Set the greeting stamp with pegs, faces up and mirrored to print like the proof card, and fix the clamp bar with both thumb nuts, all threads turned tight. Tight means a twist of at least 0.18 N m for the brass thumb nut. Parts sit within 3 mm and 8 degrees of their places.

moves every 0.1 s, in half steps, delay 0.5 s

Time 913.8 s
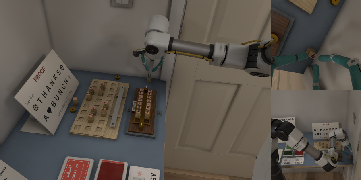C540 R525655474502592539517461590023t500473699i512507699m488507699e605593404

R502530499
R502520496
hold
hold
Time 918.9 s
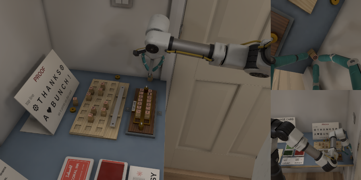C540 R525655474502592538518462591023t500473700i512506700m488507699e605593404

R528496453495392451500
R528498455494392450500
R526498457494392450500
R525498461494392450500
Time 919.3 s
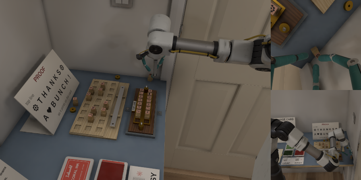C540 R527654471502592539487461591023t500473700i512506700m488507699e608589406

R521496466493392451500
R516496473491392450500
R512496480491392450500
R508498488491392450500
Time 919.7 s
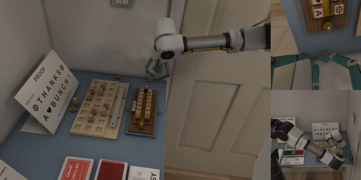C540 R532653464504592540425477562023t500473700i512506700m488507699e616576413

R505498496491390450500
R500498503491390450500
R495496510490392448500
R491496518490392448500
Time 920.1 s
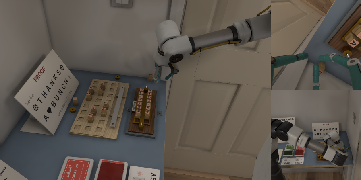C540 R535653458506592539400506501023t500473700i512506700m488507699e619565417

R488496526490392448500
R486498533490392448500
R483498538489392449500
R478498542489392449500
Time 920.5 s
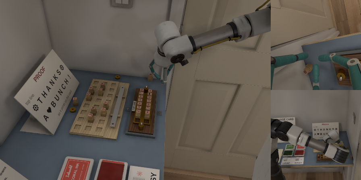C540 R536654458508592539427532440023t500473700i512506700m488507699e617560420

R477496543487392448500
R477498543487392448500
R478502542487396451500
R482510534489414459500
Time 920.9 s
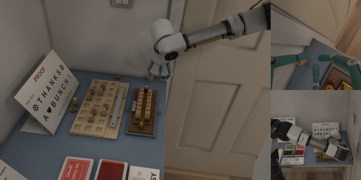C540 R534654463511591540491541409023t500473700i512506700m488507699e613560421

R488516523493438470500
R493514511497464484500
hold
hold
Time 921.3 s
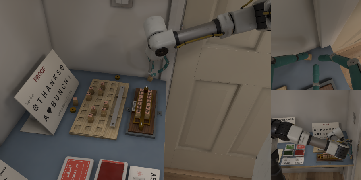C540 R530654471513591540559525424023t500473700i512506700m488507699e607561423

R500496497500500500500
R500496497
hold
R500498497
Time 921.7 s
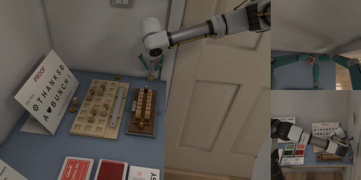C540 R528657476514590541585510449023t500473700i512506700m488507699e602563424

R502512496
R502528496501500502500
R502540496
R499540496
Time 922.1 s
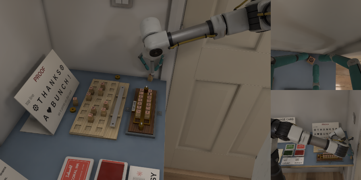C540 R528657476514590541586510450023t500473700i512506700m488507699e602563424

R500528497
R500512497
hold
hold
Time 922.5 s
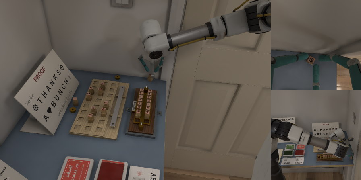C540 R528661476514590541586510449023t500473700i512506700m488507699e601565423

hold
Rt500509500i494497500m506496500
hold
hold
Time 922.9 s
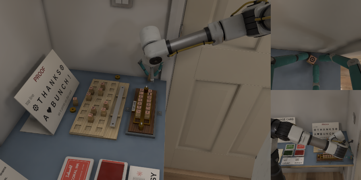C540 R528665476514590542586510450023t500473700i512506700m488507699e601567422

Rt500505499i496498500m503497500
Rt500508498i495496499m505495500
Rt500511497i494495498m506494499
Rt500513496i495493497m506492498
Rt500514495i495492496m506490495
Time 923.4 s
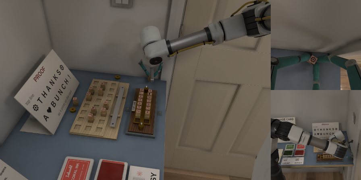C540 R528665476513590542586510450013t500479700i508505700m493505700e601567422

Rt500514495i495490495m505488494
hold
hold
hold
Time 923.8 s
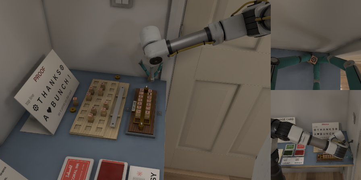C540 R528664476514590542586510450010t500481700i506505700m494505701e601567422

R497494484496500495500
R495494470492500491500
R491492458490500485500
R490494451487500482500
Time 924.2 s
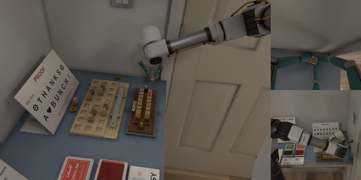C540 R528665476514590542586510450009t500482699i505505699m494505700e601567422

R492496454489500483500
R493498461490500485500
R498498476
R498498486496500495500
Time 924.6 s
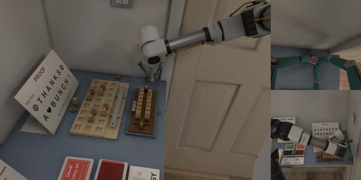C540 R527664472517591538586505449010t500481699i505505699m494505700e598568422

hold
hold
hold
Rt500488500i510506500m493504500
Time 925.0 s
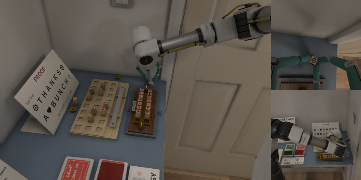C540 R526664465526591533586494449009t500481699i505505699m494505700e593570422

Rt500487500i510506499m489506500
Rt500487500i509506499m489507500
Rt500495500i504502500m496503500
Rt500503500i499498501m503498500
Rt500505500i497497501m505496500
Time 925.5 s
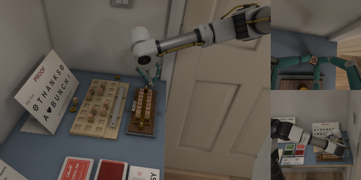C540 R526664464526591532586493450009t500481699i505505699m494505700e593570422

Ri497497501
hold
Rt500501501
hold
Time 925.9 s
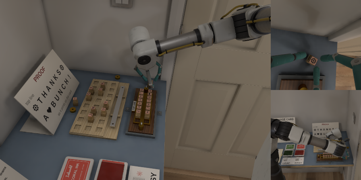C540 R526664464526591532586493450034t500468699i515510698m484511699e593570422

hold
hold
hold
R502476496501504502500
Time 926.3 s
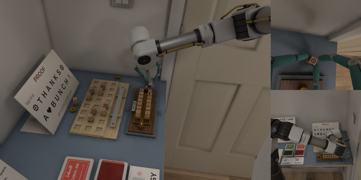C540 R526664464526591532586493450023t500473699i512507699m489507699e593570422

R502458490501514507500
R503454476502544521500
R508468459501576536500
R509484458501600544500
R507492465498608544500
R503494482495612541500
R499496498493614538500
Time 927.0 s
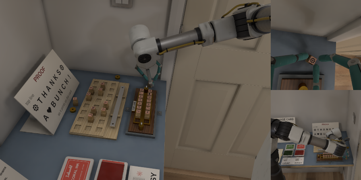C540 R526660464525592531584496445023t500473700i512507699m489507699e595568423

R494496524489616533500
R490496540486612527500
R489496543486594520500
R490498535489570515500
